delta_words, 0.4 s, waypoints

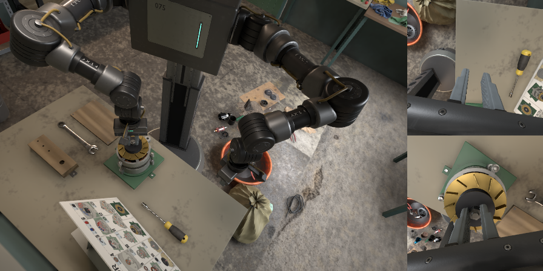R -128 799 490, 0 100 -1, -99 0 -16, 18. L 218 741 335, -1 100 0, -68 -1 -73, 22. Base. Camera 973, 15 81 56, 98 -18 0

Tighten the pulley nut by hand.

R left 1 away 1 cw 55 close 18 L right 0 tipaway 0 B500500500
